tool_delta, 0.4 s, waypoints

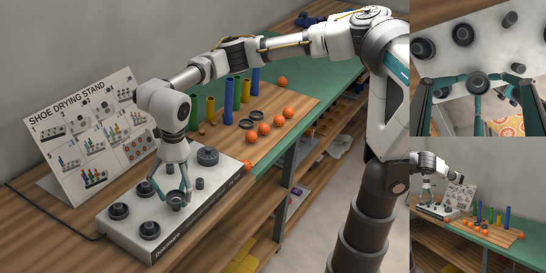R -72 815 846, 0 100 0, 99 0 12, 52, tips 0 -32 199, 28 16 199, -28 17 199. Base. Camera 1742, 1 58 81, 100 -1 0

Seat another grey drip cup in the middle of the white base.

R500499513500500500485t500510498i486492496m514492497 B500500500
